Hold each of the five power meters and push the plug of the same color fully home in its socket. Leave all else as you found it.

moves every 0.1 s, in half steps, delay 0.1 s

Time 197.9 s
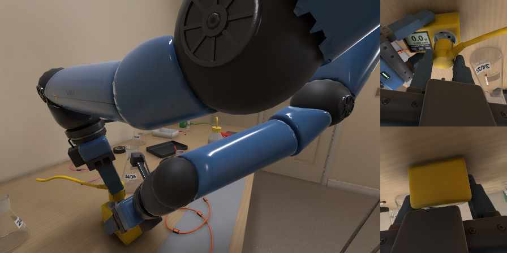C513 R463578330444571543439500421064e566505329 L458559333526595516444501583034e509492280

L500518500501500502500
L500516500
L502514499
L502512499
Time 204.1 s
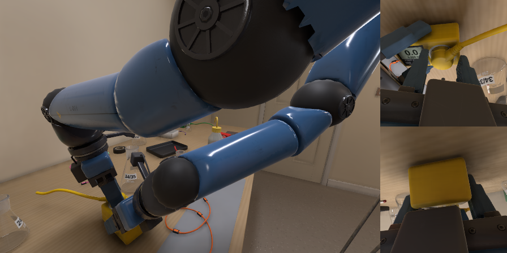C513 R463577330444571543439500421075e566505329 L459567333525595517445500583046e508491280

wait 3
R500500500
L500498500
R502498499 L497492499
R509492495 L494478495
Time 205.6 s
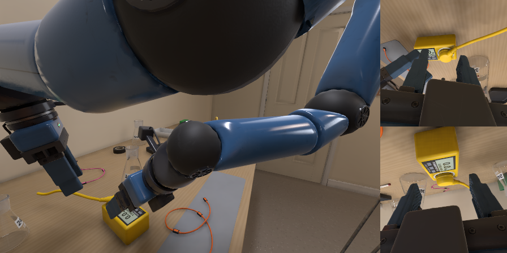C513 R469558326444571542440499420076e576509331 L442546316525595517444500583046e499487272

R501452502 L454470447
R501460502 L464476457
R500472500 L474482470
R500486500 L487492485
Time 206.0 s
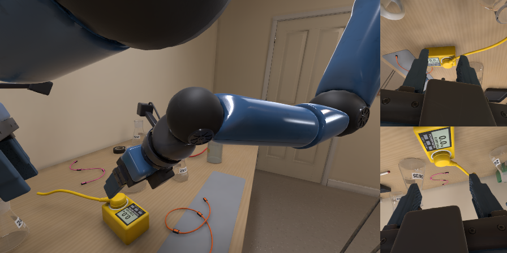C513 R469549326444571542439499420076e576509331 L432541305525595517444500583046e493482269

hold
hold
hold
hold
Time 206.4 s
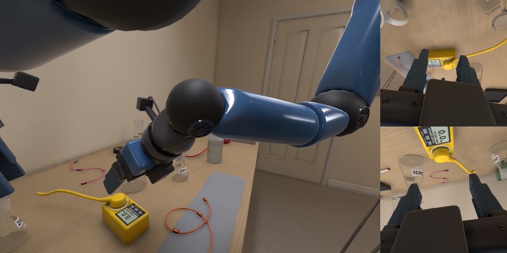C513 R469548326444571542439499420076e576509331 L431540304525595517444500583046e492481269

hold
hold
hold
hold
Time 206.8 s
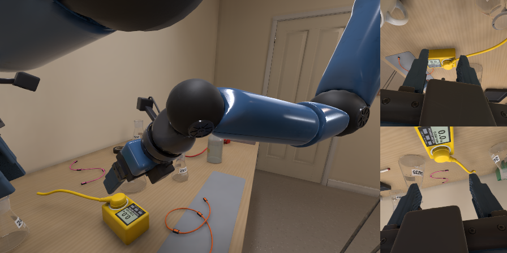C513 R469548326444571542439500420076e576509331 L431540304525595517444500583046e492481269

hold
hold
hold
hold
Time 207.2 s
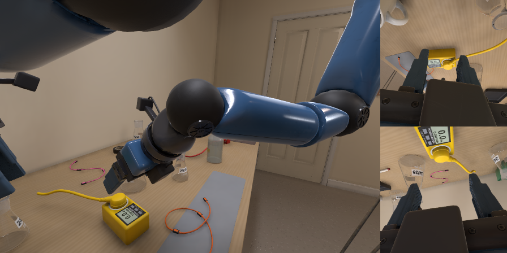C513 R469548326444571542439499420076e576509331 L431540304525595517444500583046e492481269

done
